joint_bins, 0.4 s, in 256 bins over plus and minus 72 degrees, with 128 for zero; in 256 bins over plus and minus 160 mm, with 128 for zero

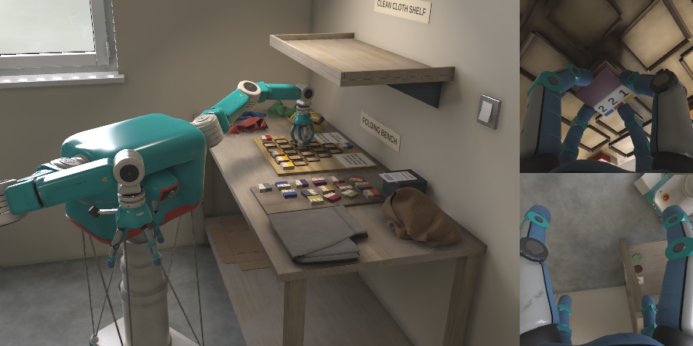R joints 87 81 -56 112 108 -102 -35, 419 -317 956, 0 1 -100, 0 100 1, 126, tips 0 -73 123, 72 0 123, 0 72 123, -72 0 123. L joints 106 129 -129 44 -64 83 -106, 62 853 854, 1 0 -100, 80 -60 1, 41, tips 0 27 123, 28 0 123, 0 -28 123, -27 0 123. Torso joints 297. Base. Camera 1366 -1002 1623, -59 71 -38, 77 64 1

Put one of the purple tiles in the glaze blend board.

128 128 128 128 128 128 128 255 128 128 128 128 128 128 128 128 128 128 128 128 132 127 120 127 130 126 127 52 128 128 128 128 128 128 128 128 129 128 128 128 128 128 128 128
